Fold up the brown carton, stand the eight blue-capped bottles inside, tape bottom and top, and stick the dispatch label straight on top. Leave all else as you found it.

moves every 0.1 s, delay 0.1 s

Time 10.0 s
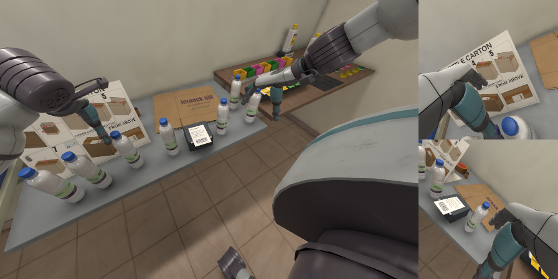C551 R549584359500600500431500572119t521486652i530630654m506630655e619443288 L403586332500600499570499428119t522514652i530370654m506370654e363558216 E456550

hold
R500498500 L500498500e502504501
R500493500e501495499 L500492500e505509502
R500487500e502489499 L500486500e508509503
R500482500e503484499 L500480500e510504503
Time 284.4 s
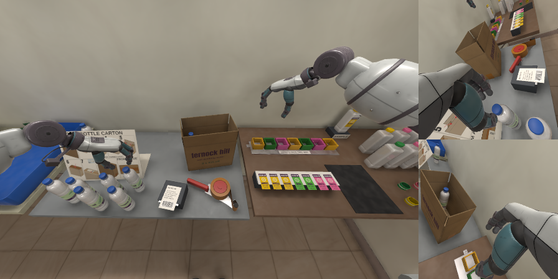C547 R574590387500600500437500577085t521505653i534610655m509611655e656559277 L400628336500600499417499443044t521474653i534410655m509410654e327543228 E500546

L501519499t500498500i500503500m500502500
L500519499t500494500i500506500m500505500
L500517499i500507500
L500511500t500495500i500507500m500505500
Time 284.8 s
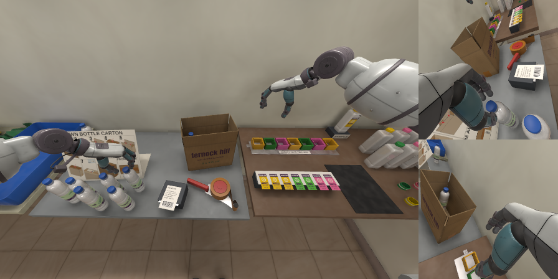C547 R574590387500600500437500577085t521505653i534610655m509611655e656559277 L400636335500600499417499443036t521471653i534414655m509413654e327544229 E500546

L501505500t500496500i500507500m500505500
Lt500496500i500507500m500505500
Lt500496500i500507499m500505500
Lt500496500i499502499m500499500
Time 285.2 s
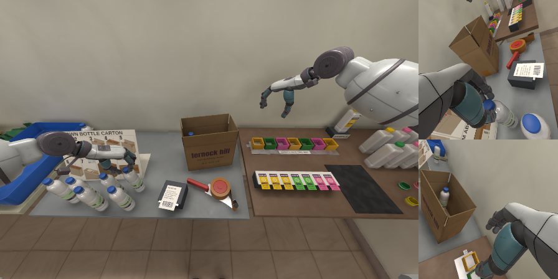C547 R574590387500600500437500577085t521505653i534610655m509611655e656559277 L400638335500600499418499443024t521465653i534423655m509419655e327545230 E500546

Lt500499500m500498500
Lt501490497i499506498m499505498
Lt502481494i498513496m499512496
Lt502481494
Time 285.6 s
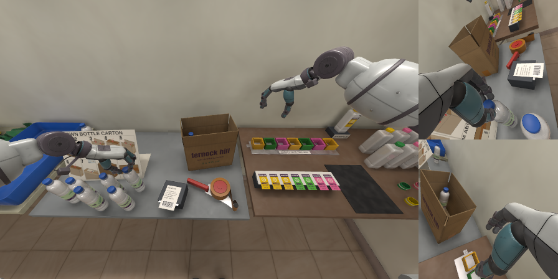C547 R574590387500600500437500577085t521505653i534610655m509611655e656559277 L400638335500600499417499443020t522462653i534424654m509420654e327545230 E500546

hold
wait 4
L500498500
L500495500
L501487501t501480494i498512497
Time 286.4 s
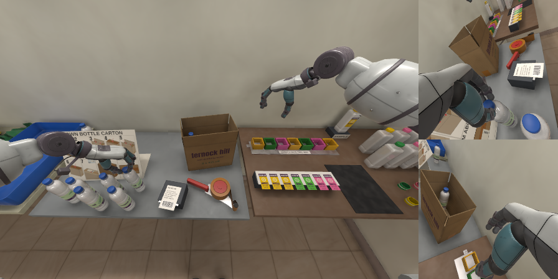C547 R574590387500600500437500577085t521505653i534610655m509611655e656559277 L400638335500600499418499443018t522462653i533425654m509421654e327545230 E500546

L503479502t502477492i498513496m500511496
L509471505500499500500t502474491i498515495m500513495
L515462508t503473490m499513494
L523458513500499501500
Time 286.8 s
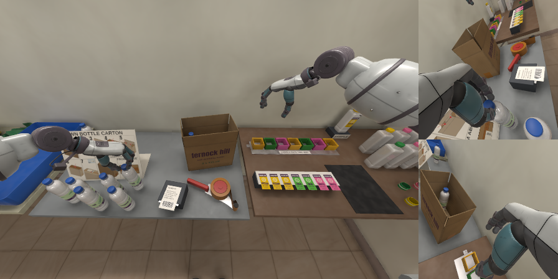C547 R574590387500600500437500577085t521505653i534610655m509611655e656558277 L402631336500600499418499443018t521462653i534425655m509421654e328544230 E500546

L528457516500498501500
L530457518e504497526
L530457518500498500500e505494528
L530457518500498500500e506494530
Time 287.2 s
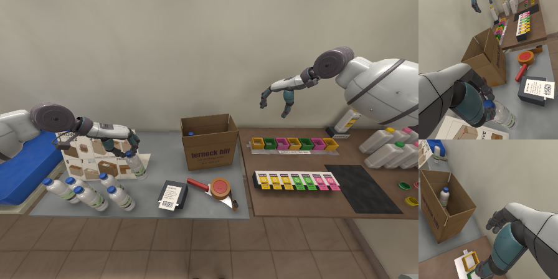C547 R574590387500600500437500577085t521505653i534610655m509611655e656559277 L413614342499600499419498441017t521461652i534426655m508421654e328543237 E500546

L530458516499498500500e507494532
L530457516499498501500
L530456518500498501500
L530457518500498500500
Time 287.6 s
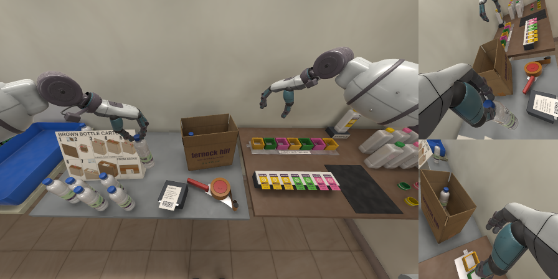C547 R574591387500600500437500577085t521505653i534610655m509611655e656559277 L425596350498600498421497439017t521461652i534426655m508421654e332540251 E500546

L530457517500498500500
L530457517500498501500e515485536
L530457517500498501500i497515494e517482536
L531457517500498500500e519483536
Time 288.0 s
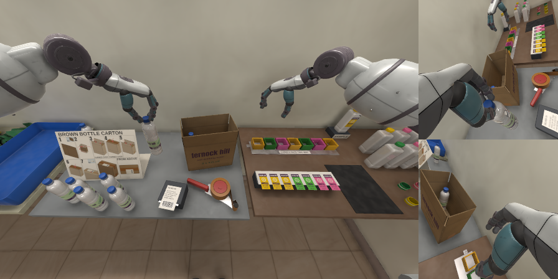C547 R574590387500600500437500577085t521505653i534610655m509611655e656559277 L438578358497600497423496436017t521461652i534426655m508421654e337536267 E500546

L531459517500498500500e521482535
L533463518500498501500e523481536
L535469520500498501500e526482537
L539481522e529486538
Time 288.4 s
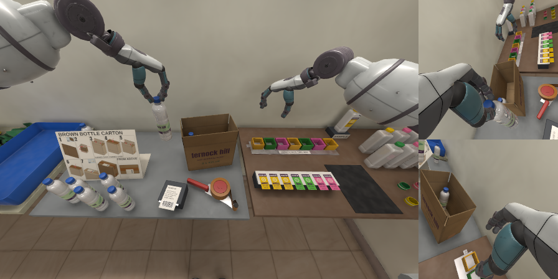C547 R574590388500600501437500577085t521505653i534610655m509611655e656558277 L452561366497600497425496434017t521461652i534426654m508421654e346528282 E500546

L542487525500498500500e531488537
L542494524e532490535
L538499521500498501500e529493531
L528499515e522495522
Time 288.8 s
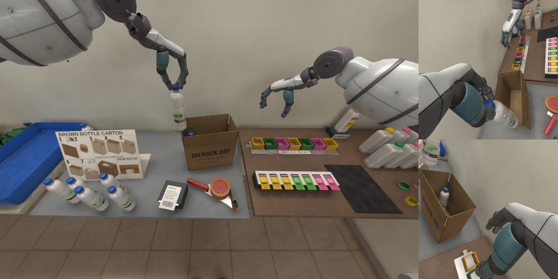C547 R574591388500600500437500577085t521505653i534610655m509611655e656559277 L469556376496600495427494432017t521461652i534426654m508421654e359523299 E500546

L517498510e514497513
L507496504e506497504
hold
hold
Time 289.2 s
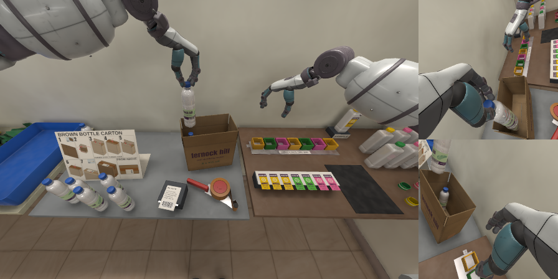C547 R574591387500600500437500577085t521505653i534610655m509611655e656558277 L477556381496600495427494431017t521461652i534426654m508421654e366521305 E500546

hold
hold
hold
L501497500
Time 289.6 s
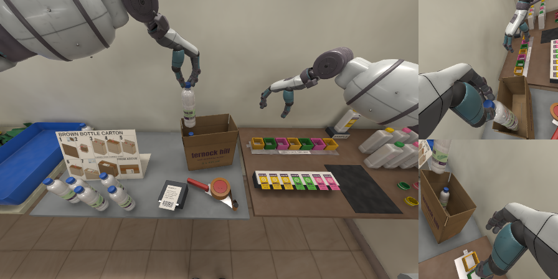C547 R574591388500600500437500577085t521505653i534610655m509611655e656559277 L477556381496600496427494431017t521461652i534426654m508421654e366522306 E500546

Lt502474491
hold
hold
hold
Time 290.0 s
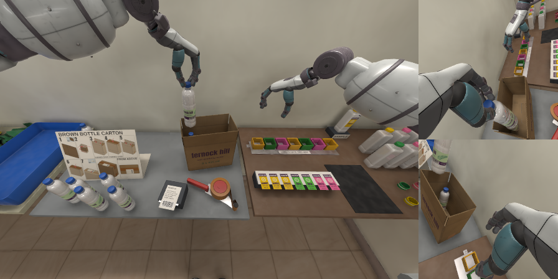C547 R574591388500600500437500577085t521505653i534610655m509611655e656559277 L478556382496600496427494431017t521461653i534426654m508421654e367522306 E500546

L500503500
L500510500
L500521500
L499529500
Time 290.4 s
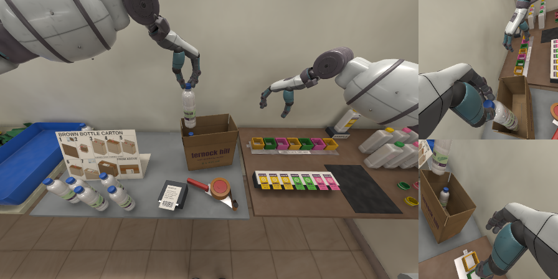C547 R574591388500600500437500577085t521505653i534610655m509611655e656559277 L477559382496600496427494431017t521461653i534426654m508421654e366523306 E500546

L499536501499500501500e498514501
L500540501499500502500e499513502
L501541500499501502500e501514503
L501542500498501502500e501515503
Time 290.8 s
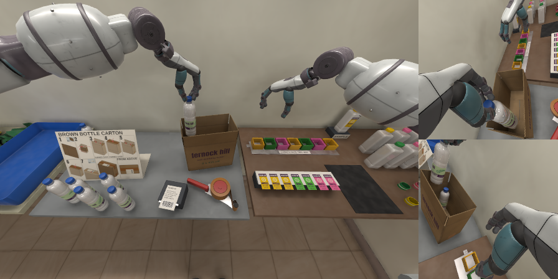C547 R574591387500600500437500577085t521505653i534610655m509611655e656559277 L477574382494600494428492431017t521462653i534426654m508421654e366529306 E500546

L501541500e502516502
L500544499499500501500e501518502
L499544499e500518500
L499547498e500520500
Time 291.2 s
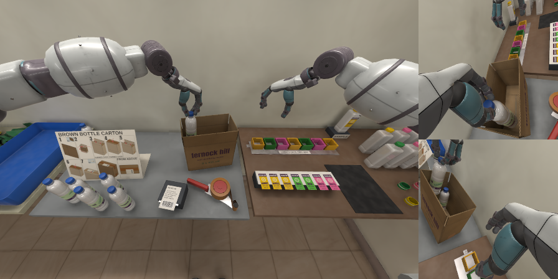C547 R574590388500600501437500577085t521505653i534610655m509611655e656558277 L477593382492599492427489432017t521462653i534426654m508421654e366536307 E500546

L500544500e500519500
L500545499i497516494m500513495e501520501
L500545499e502521501
L500541500e502519500
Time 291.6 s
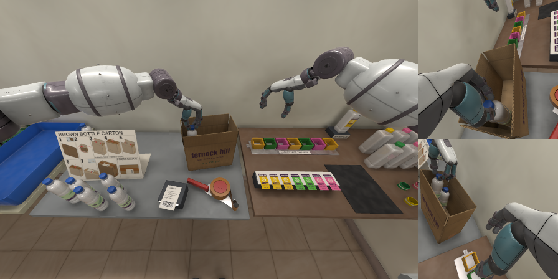C547 R574591387500600500437500577085t521505653i534610655m509611655e656559277 L477615381492599492427489432017t521462653i534426654m508422654e366545307 E500546

L500535500e503516500
L500530499e503513501
L500521499e502509501
L500517499t501480494i498512496m500510496e502507501
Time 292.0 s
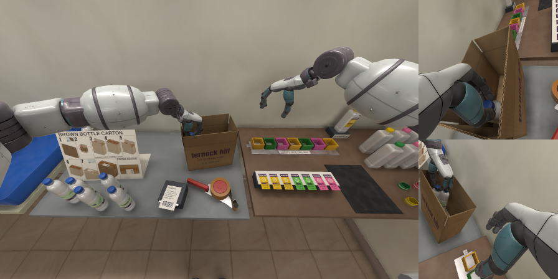C547 R574591388500600500437500577085t521505653i534610655m509611655e656559277 L477631382492599492427489432017t521462653i534426654m509422654e368553308 E500546

L500509500t500493498i499504499m500503499
L500504499t500501500i500499500m499500500
L500503499m500499500
Li500499500
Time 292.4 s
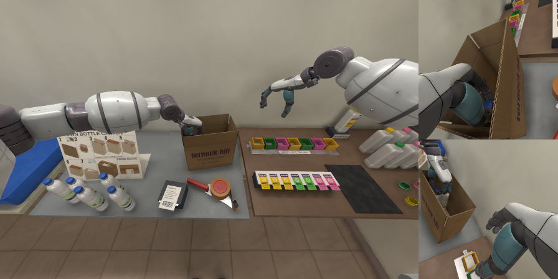C547 R574590388500600500437500577085t521505653i534610655m509611655e656559277 L477636382492599492427489432020t521464653i534426654m509421655e368555308 E500546

Lt500500499i500499500m500499500
L500502500t500502500i500497500m500497500
Lt500506500i500490500m500492500
Lt501508500i500489500
